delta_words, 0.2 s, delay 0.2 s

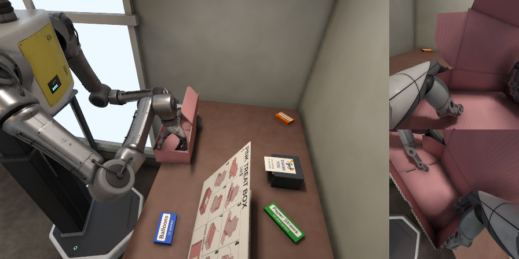R -125 702 696, -46 87 -19, 84 50 22, 72, tips 11 7 134, 25 95 136, 7 95 136, -11 94 131. L -42 745 882, 14 63 -77, -98 18 -3, 69, tips 13 -15 134, 24 -102 135, 7 -99 135, -12 -95 131. Base. Camera 1551, -1 65 76, 100 1 0

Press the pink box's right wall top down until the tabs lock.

R right 3 down 11 near 1 tipaway 2 cw 1 tipright 8 close 10t500507499i500496500m500498500r500501500 L left 1 down 12 near 2 tipaway 1 tipright 2 open 11t498511500i501502500m500501500r500500500 B500500500
